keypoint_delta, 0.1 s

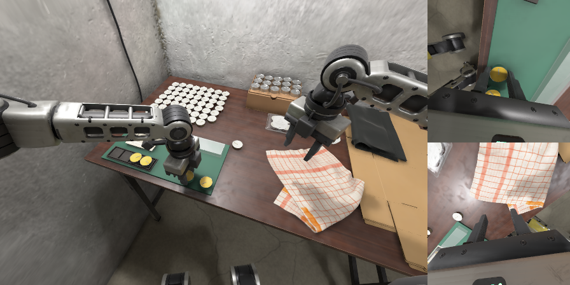R 217 347 283, 0 100 0, 61 0 -80, 50. L -79 459 273, 0 100 0, 34 0 94, 36. Base. Head -6 49. Camera 1236, 0 75 66, 100 0 0

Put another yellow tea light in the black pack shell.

L498495500499500497503500505 B500500500
